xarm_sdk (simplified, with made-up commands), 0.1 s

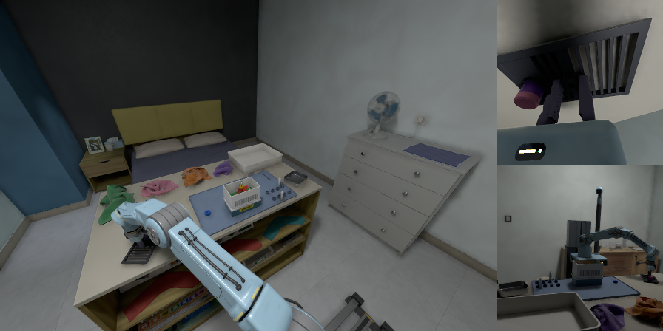R 683 306 28, 0 0 -100, -86 51 0, 26. Base. Camera 17 138 729, 74 -44 -50, -51 -86 0
arm.set_servo_cartesian([682.8, 305.7, 28.2, 180.0, -0.1, -120.4])
arm.set_gripper_position(302)
base.move(0.0, 0.0, 0.0)

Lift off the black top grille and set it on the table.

arm.set_servo_cartesian([682.9, 305.7, 24.4, 180.0, -0.2, -120.3])
arm.set_gripper_position(415)
base.move(0.0, -0.3, 0.0)
